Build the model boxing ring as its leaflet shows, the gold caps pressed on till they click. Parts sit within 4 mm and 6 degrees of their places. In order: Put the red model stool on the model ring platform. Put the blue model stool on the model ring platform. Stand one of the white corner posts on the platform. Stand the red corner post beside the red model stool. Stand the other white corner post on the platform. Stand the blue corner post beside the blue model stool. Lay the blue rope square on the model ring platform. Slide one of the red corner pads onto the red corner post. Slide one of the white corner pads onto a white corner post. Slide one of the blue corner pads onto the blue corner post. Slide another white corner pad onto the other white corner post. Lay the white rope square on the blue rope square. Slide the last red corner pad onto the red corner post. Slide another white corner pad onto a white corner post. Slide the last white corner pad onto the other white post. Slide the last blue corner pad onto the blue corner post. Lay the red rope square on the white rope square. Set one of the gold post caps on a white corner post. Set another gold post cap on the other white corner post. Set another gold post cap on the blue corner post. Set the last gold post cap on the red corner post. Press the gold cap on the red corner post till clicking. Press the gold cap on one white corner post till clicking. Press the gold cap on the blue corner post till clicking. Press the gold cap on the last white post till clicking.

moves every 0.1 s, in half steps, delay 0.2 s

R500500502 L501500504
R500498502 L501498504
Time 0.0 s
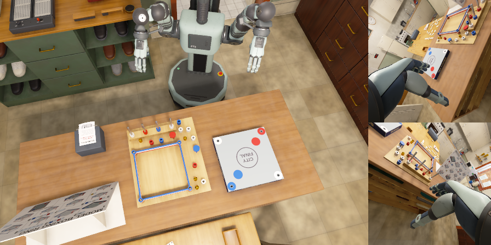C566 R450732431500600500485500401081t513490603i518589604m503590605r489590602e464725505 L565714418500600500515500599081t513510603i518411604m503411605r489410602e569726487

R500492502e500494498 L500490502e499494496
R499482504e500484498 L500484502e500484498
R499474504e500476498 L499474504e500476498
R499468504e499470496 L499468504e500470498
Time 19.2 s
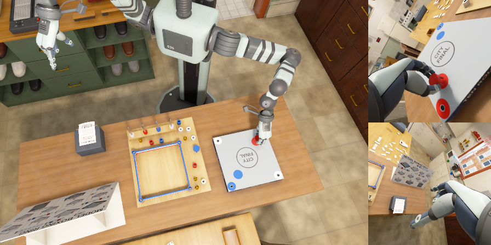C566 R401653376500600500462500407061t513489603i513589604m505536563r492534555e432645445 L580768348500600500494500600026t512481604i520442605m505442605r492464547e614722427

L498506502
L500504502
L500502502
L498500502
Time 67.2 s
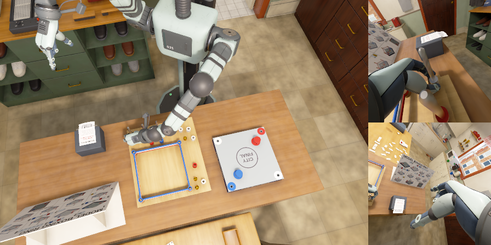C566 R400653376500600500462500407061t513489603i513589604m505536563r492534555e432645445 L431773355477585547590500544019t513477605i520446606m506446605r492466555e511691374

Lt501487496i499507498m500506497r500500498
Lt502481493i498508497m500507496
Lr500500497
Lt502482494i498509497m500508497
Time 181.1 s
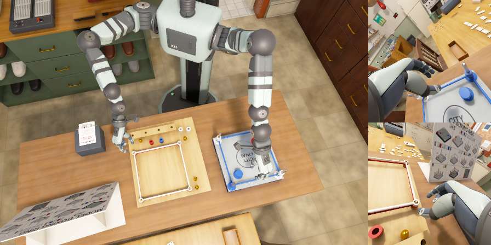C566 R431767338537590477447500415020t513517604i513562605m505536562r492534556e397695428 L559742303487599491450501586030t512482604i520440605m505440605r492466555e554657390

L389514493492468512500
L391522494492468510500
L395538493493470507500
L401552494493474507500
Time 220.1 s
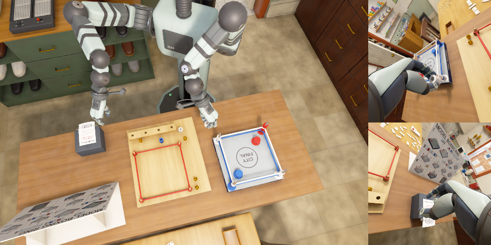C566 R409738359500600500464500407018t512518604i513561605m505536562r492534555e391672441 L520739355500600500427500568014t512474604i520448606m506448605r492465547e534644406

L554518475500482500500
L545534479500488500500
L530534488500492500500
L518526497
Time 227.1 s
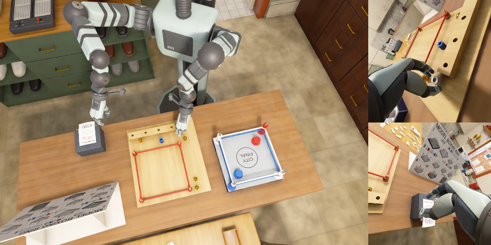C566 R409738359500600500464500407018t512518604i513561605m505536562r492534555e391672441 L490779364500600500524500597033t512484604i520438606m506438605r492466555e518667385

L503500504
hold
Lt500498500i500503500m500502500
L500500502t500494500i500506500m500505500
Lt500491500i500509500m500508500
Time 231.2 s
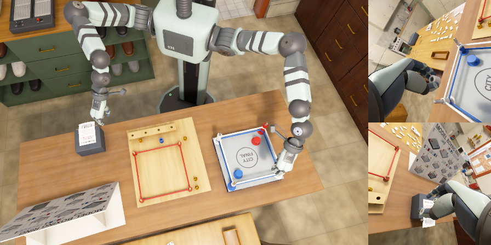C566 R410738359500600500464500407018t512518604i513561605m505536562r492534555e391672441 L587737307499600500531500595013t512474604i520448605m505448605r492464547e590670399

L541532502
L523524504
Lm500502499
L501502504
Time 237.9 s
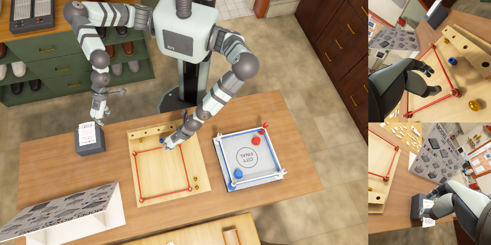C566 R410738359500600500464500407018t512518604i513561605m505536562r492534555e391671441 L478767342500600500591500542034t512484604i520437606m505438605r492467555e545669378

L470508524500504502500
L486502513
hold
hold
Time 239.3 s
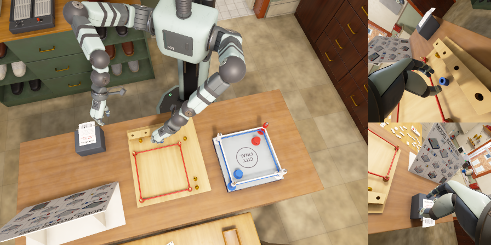C566 R409738359500600500464500407018t512518604i513561605m505536562r492534555e391671441 L466770349500600500593500537034t512484604i520437606m505438605r492467555e537672376

L501528504
L502528502
L502524502
L502514502
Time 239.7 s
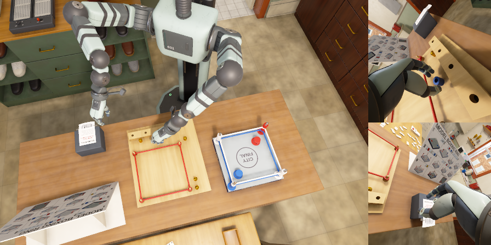C566 R409738359500600500464500407018t512518604i513561605m505536562r492534555e391671441 L466776350500600500593500537034t512484604i520437606m505438605r492467555e535675375

hold
L500500502
hold
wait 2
Lt500496500i500505500m500503500
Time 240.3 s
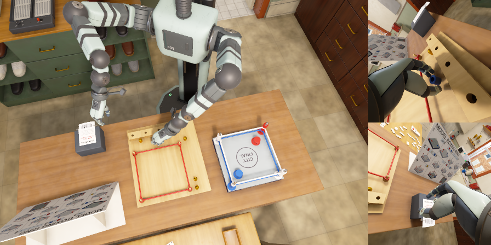C566 R409738359500600500464500407018t512518604i513561605m505536562r492534555e391671441 L466779350500600499593501537034t512484604i520437606m505438605r492467555e534678373

L500498502t500493500i500508500m500507500
Lt500489500i500511500m500510500
Lt500490500i500507500
Lt500496500i500506500m500505500
Lt501499499i500503499m500501499
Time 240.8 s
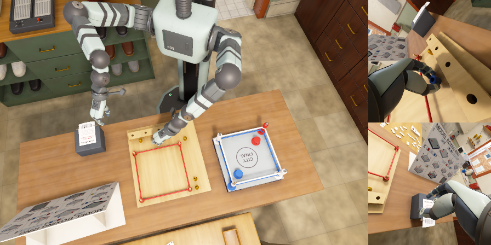C566 R409738359500600500464500407018t512518604i513561605m505536562r492534555e391671441 L466779350500600500593500537016t512475605i520447606m505446605r492467555e534678373

Lt501495498i499504498m500502498r500499499
Lt501490497i499505498m500504498r500500498
Lt501492498i499503499m500502499r500500497
L500496502i499504499
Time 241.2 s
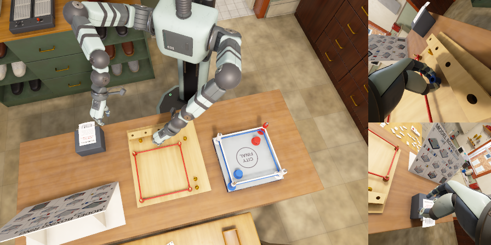C566 R409738359500600500464500407018t512518604i513561605m505536562r492534555e391671441 L466779350500600499593500537015t512475604i520448605m506447604r492466555e534678374

L500486502m500503499r500500498
L504472499r500500498
L515456491r500500498
L531444482500498500500
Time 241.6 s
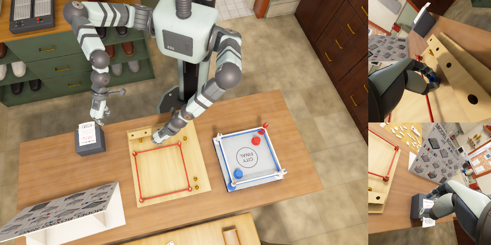C566 R409738359500600500464500407018t512518604i513561605m505536562r492534555e391671441 L466778350500600500593500537015t512475604i520448605m506447605r492466552e534677374

L553444468500496500500r500500498
L573452454500494500500
L585456445500492500500
L588456440500490500500r500499499
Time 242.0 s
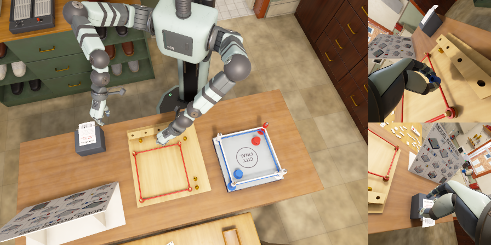C566 R409738359500600500464500407018t512518604i513561605m505536562r492534555e391671441 L473767345500600499592500539015t512475604i520448605m506447605r492466550e541671377

L588456440500488500500
L590454440500488500500
L589454442500486500500e554498514
L589454442500486498500r499499499e547502513
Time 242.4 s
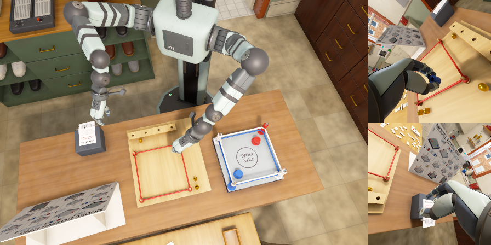C566 R410738359500600500464500407018t512518604i513561605m505536562r492534555e391672441 L494757330499600500589501546015t512475604i520448605m506447605r492465549e557666382

L588456440500486498500e539502513
L588456440500486500500
L588454440500486500500
L589454442500488500500
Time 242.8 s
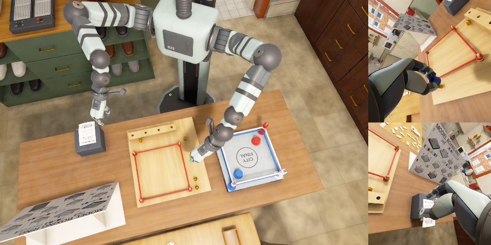C566 R410738359500600500464500407018t512518604i513561605m505536562r492534555e391672441 L511749319500600500584500554015t512475604i520448605m506447605r491465548e565666384

L589456442500488500500
L587456443500488498500
L582466448500490498500
L571482454498492500500
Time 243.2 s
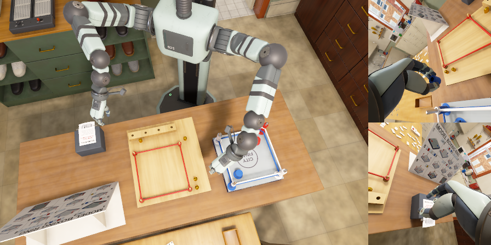C566 R410738359500600500464500407018t512518604i513561605m505536562r492534555e391671441 L530739306499600500579501562015t512475604i520448605m506447605r491464548e571668386

L560508460
L549528468500496500500
L535534479
L517528491
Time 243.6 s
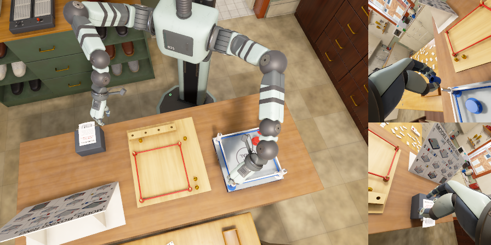C566 R410738359500600500464500407018t512518604i513561605m505536562r492534555e391671441 L545739296499600500575501566015t512475604i520448605m506447605r491464548e572675381

L506514499498500498500
hold
hold
L497498505
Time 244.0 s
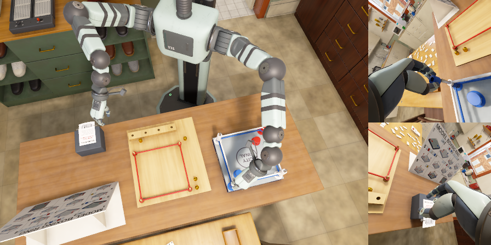C566 R410738359500600500464500407018t512518604i513561605m505536562r492534555e391671441 L548743294500600499575501566015t512475604i520448605m506447605r491464548e572678380

hold
L497500505502500502500
L495502505
L495504505502500502500
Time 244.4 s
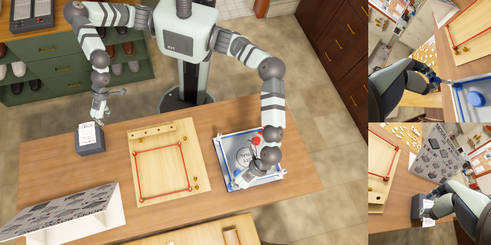C566 R410738359500600500464500407018t512518604i513561605m505536562r492534555e391671441 L548743294500600499575501566015t512475604i520448605m506447605r491464548e572678380

L493508505502500502500
L495510505
L499514504
L501516504
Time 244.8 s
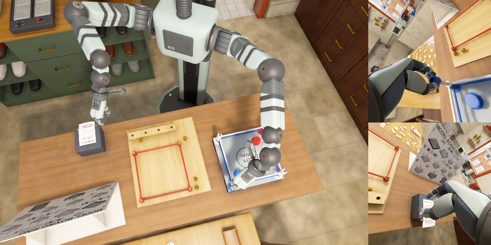C566 R410738359500600500464500407018t512518604i513561605m505536562r492534555e391671441 L546745295499600501575500566015t512475604i520448605m506447605r491464548e572679379

L499520504
L499526504t500493498m499502500
L499530504
L499530504
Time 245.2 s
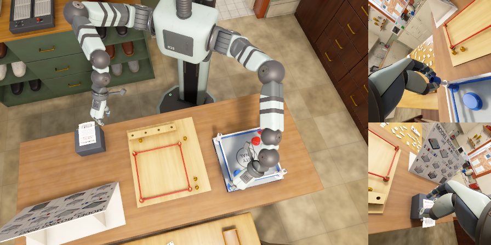C566 R410738359500600500464500407018t512518604i513561605m505536562r492534555e391671441 L546750295499600502575500566015t512475604i520448605m506447605r491464548e572681378

L499528504
L501520504
L501512504
L498504502
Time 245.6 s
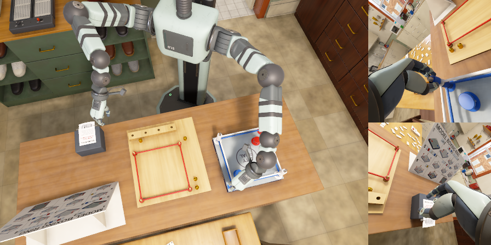C566 R410738359500600500464500407018t512518604i513561605m505536562r492534555e391671441 L547756295499600501575500566014t511474604i520448605m505447605r491464548e572684377

hold
hold
hold
L499498504
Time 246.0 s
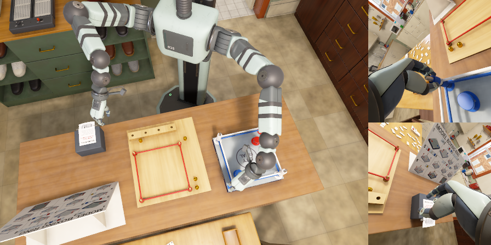C566 R410738359500600500464500407018t512518604i513561605m505536562r492534555e391671441 L547757295499600501575500566014t511474604i520448605m505447605r491464548e572685377

Rt500499500i500501500 Lt501495499i500503499
Lt500498500i500501500m500501500
Lt500501500i500499500m500499500
hold
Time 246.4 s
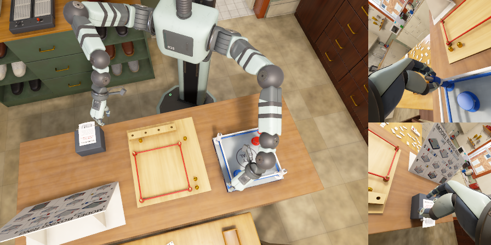C566 R410738359500600500464500407019t512517604i513562605m505536562r492534555e391671441 L547757295499600501575500566015t511475604i520448605m505447605r491464548e572685377

Lt500501500i500499500m500498500
Lt500501500i500499500
Lt500503500i500497500m500497500
Lt501506500i500493500m500494500r500501502
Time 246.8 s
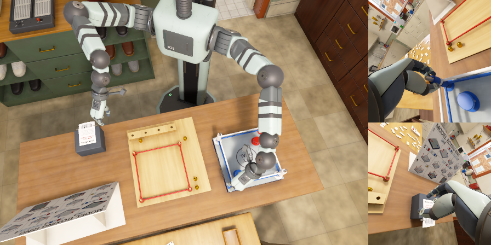C566 R410738359500600500464500407019t512517604i513562605m505536562r492534555e391671441 L547757295499600501575500566018t511476604i520447606m505445605r491464548e572685377

R500500502 L499494504r500501504
R504506499500500498500 L499486504r500501505
R511516492497502496500 L498474502r501501505
R521532480496506491500 L498456502r501501504
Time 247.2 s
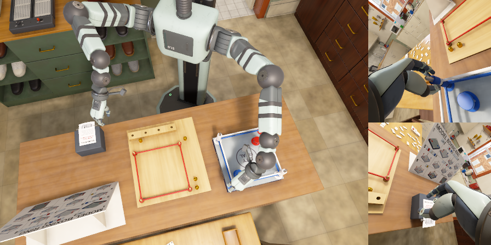C566 R410738359500600500464500407019t512517604i513562605m505536562r492534555e391672441 L547756295499600501575500566029t512481604i520440606m505440605r491466551e572684377

R531548468493510485500 L496444503
R536556463492510481500 L486444503502498500500
R534554463491510483500 L474452501502496502500
R525540473493508487500 L472464501
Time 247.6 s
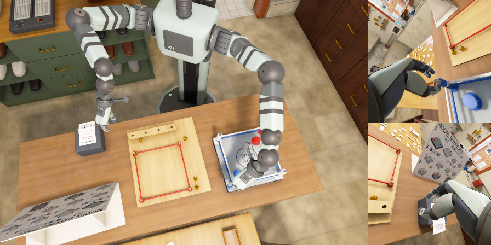C566 R415746353507600497459500409019t512517604i513562605m505536562r492534555e392675436 L546748295498600502575500566030t512482604i520440606m505439605r492467555e572681378

R515524485 L478474502500498500500
R507510497 L489486504500498500500r500500501
R502502502498500500500
hold
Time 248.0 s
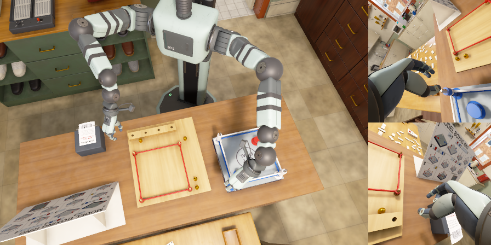C566 R421754348515599493455500411020t512517604i513562605m505536562r492534555e394681430 L541741294498600503573500568030t512482604i520440606m505439605r492467555e569677379

hold
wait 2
L497498505
R497498505 L495498507
hold
